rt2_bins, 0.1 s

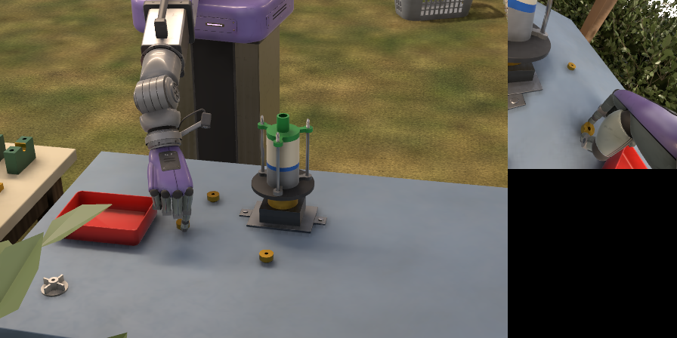R 663 246 826, 0 -1 -100, 82 57 -1, 3, tips 17 30 122, 16 63 122, 7 33 70, -8 29 64, -17 31 57. Base. Camera 1735 777 1561, -83 -30 -47, -33 94 -2

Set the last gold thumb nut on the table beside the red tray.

0 128 128 126 129 125 128 255 128 128 128 128 128 128 128 128 128 128 128 128 128 128 128 128 128 128
